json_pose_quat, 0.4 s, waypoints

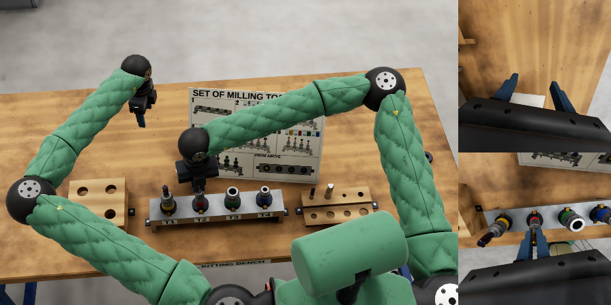R 503 313 987, 0 0 -100, 17 -99 0, 9. L 803 477 952, 0 0 -100, 97 -23 0, 65. Base. Camera -387 272 2426, 57 -3 -82, -5 -100 0
{"right": {"position": [0.503, 0.313, 0.987], "rotation": [0.001, 0.996, 0.085, 0.002], "gripper": 0.009}, "left": {"position": [0.803, 0.477, 0.952], "rotation": [0.002, 0.785, 0.620, 0.000], "gripper": 0.065}, "base": [0.000, 0.000, 0.000]}

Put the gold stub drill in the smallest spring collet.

{"right": {"position": [0.502, 0.313, 0.977], "gripper": 0.000}, "left": {"position": [0.802, 0.478, 0.952]}}
